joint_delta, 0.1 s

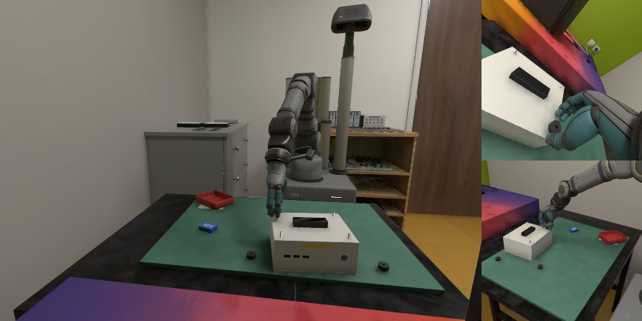R joints 11 26 -1 95 4 22 -6, 586 -95 761, 0 0 -100, 98 -17 0, 30, tips 12 16 105, 20 59 105, 5 59 105. Torso joints 337. Base. Camera 1182 -65 1010, -96 -19 -21, -20 98 0

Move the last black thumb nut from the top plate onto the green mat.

R500488501520501491499493t501509499i500499500m500499500 B500500500
